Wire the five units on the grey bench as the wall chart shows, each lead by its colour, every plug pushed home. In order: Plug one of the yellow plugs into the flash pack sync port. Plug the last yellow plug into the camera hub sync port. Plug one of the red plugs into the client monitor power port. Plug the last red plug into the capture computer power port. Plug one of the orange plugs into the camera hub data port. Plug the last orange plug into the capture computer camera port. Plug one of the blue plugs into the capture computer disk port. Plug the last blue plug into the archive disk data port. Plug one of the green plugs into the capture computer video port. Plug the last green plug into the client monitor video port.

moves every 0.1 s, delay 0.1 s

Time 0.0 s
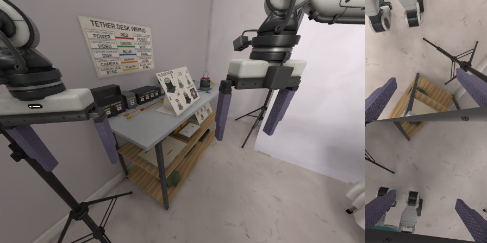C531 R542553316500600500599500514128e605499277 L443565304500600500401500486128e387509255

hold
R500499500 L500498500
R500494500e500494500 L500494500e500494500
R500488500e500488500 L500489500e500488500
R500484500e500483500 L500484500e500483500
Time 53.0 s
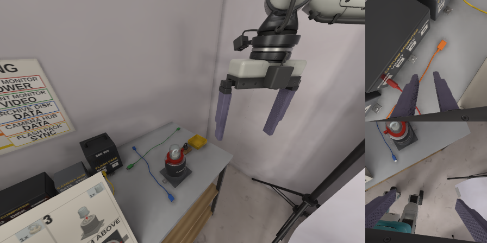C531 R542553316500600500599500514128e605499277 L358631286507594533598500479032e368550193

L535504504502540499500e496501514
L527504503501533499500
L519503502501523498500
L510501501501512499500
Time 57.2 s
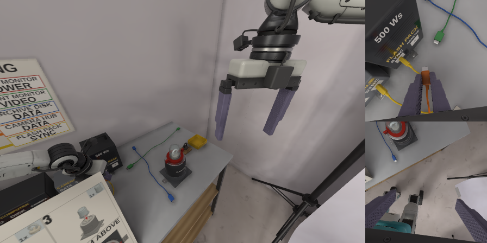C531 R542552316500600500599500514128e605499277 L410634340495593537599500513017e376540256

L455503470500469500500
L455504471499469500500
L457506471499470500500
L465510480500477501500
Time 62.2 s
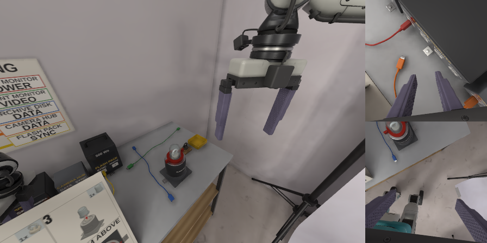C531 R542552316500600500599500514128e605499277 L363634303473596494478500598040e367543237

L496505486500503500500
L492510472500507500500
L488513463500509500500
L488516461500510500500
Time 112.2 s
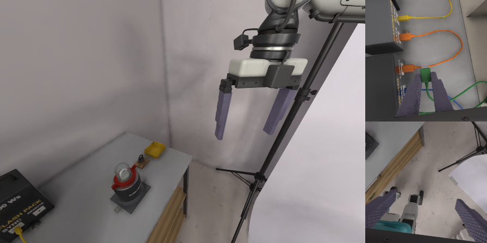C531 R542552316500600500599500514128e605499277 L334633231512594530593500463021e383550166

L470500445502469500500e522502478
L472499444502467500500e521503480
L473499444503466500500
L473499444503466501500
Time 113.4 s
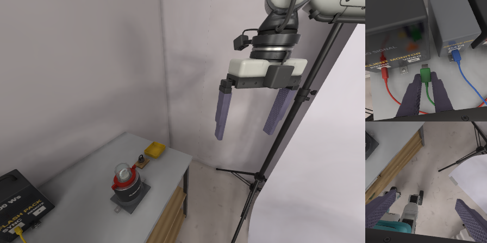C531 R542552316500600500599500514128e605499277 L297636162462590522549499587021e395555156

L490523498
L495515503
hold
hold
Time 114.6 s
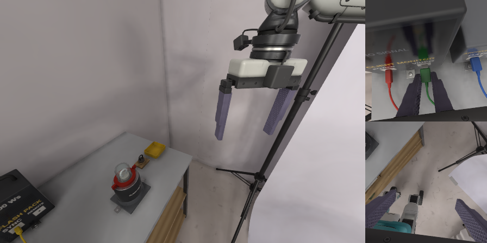C531 R542552316500600500599500514128e605499277 L291642163461590520546500589021e388560163

L491500505
L489500506
L488500507
hold
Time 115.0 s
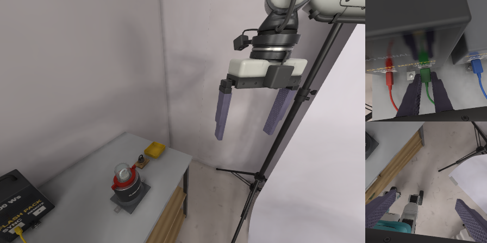C531 R542552316500600500599500514128e605499277 L289642164463591519546500589021e384561166

L492500505501500503500
L497501503
L501501501
L502500500
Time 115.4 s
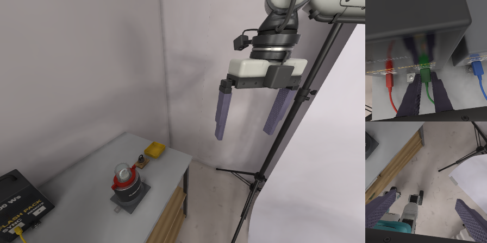C531 R542552316500600500599500514128e605499277 L289642164461590520546501589021e387561164

hold
hold
L501500501500500499519
hold
hold
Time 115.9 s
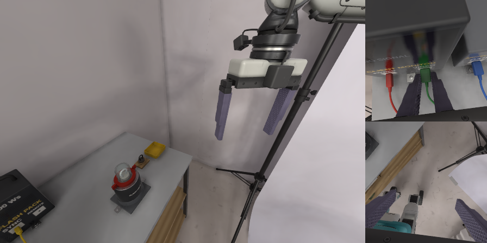C531 R542552316500600500599500514128e605499277 L289642164461590520545500589021e387560164

L501500500
L502498499
L505488497
L509476496
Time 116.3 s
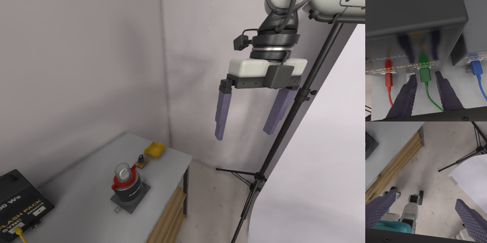C531 R542552316500600500599500514128e605499277 L290641164461590520546500589040e388559162

L512466501
L514461509500500499500
L517465524499500497500
L520472537498501495500e510467494
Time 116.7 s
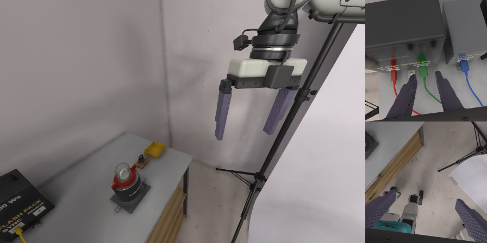C531 R542552316500600500599500514128e605499277 L296626166462590519545501589040e395544155

L521475543498501495500
L521475544498500495500
L522475544499500495500
L522475544499500494500
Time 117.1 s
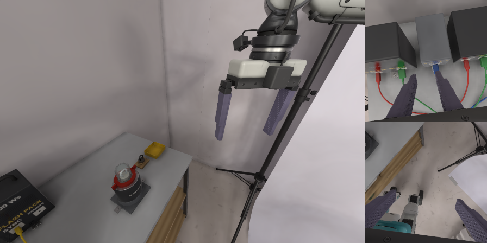C531 R542553316500600500599500514128e605499277 L305615185468594515546501589040e397530156

L521475543498500494500e497477510
L521476544498501495500
L521476544498500495500
L521476542498500494500
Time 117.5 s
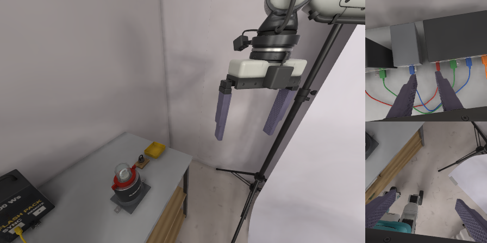C531 R542553316500600500599500514128e605499277 L315604204475596512546501589040e395519161

L518479536499500495500
L513484528499500497500
L508492516500501498500
hold
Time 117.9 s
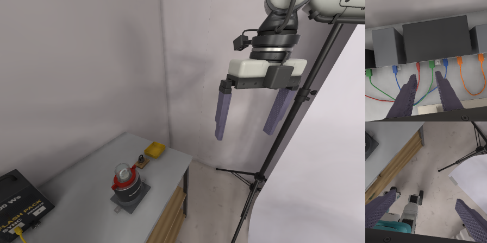C531 R542553316500600500599500514128e605499277 L322595218481598509546501589040e393514166

L500500500
hold
hold
hold
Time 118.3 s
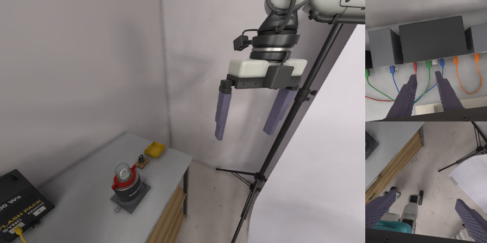C531 R542553316500600500599500514128e605499277 L323595218481598510546500589040e393514166

hold
hold
hold
hold
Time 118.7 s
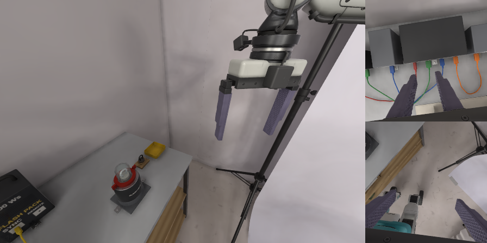C531 R542553316500600500599500514128e605499277 L323595218481598510546500589040e393514166

hold
hold
hold
hold
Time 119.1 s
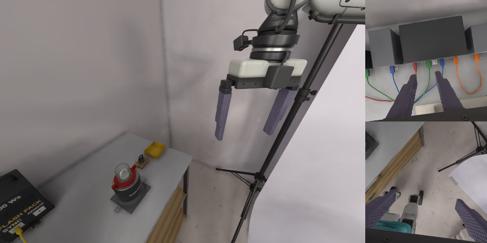C531 R542553316500600500599500514128e605499277 L323595218481598510546500589040e393514166

done
